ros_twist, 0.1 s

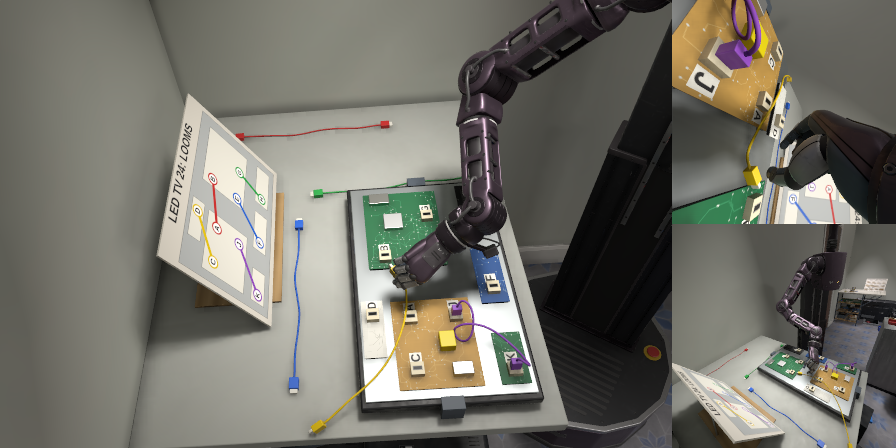R 451 -360 93, 1 -64 -77, 100 1 0, 16, tips 13 19 104, 13 60 105, 5 36 62, -8 34 56, -18 33 50. Base. Camera 1019 -71 1040, -50 -38 -78, -55 83 -6

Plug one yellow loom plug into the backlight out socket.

twist: {linear: {x: -0.011, y: -0.007, z: -0.003}, angular: {x: 0.20, y: -0.04, z: -0.39}}
gripper: {position: 0.010}
thumb: {thumb_x: -0.010, thumb_y: -0.057, thumb_z: 0.010}
index: {index_x: -0.010, index_y: 0.058, index_z: 0.010}
middle: {middle_x: 0.000, middle_y: 0.002, middle_z: 0.016}
ring: {ring_x: -0.010, ring_y: 0.000, ring_z: 0.020}
little: {little_x: 0.000, little_y: 0.000, little_z: 0.000}
cmd_vel: {linear: {x: 0.000, y: 0.000}, angular: {z: 0.00}}
